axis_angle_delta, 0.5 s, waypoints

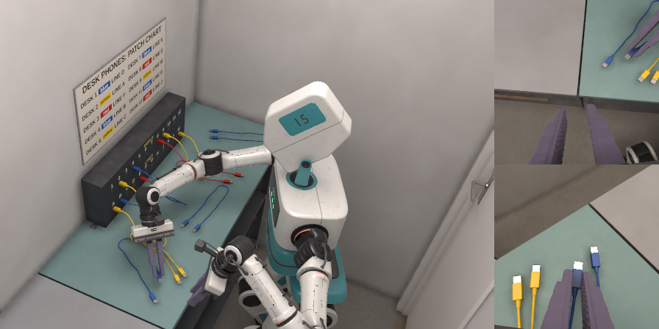R 510 157 59, -18 54 -82, 95 32 1, 13. L 396 348 215, 40 -8 -91, -20 -98 0, 28. Camera 435 1189 1472, -11 -74 -66, -99 5 12

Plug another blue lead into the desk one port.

right position: 3.7 -7.2 4.0; rotation: 0.01 0.01 -1.00 39.5; gripper: 0.0
left position: 0.1 -0.1 0.0; rotation: 0.33 0.06 -0.94 0.2
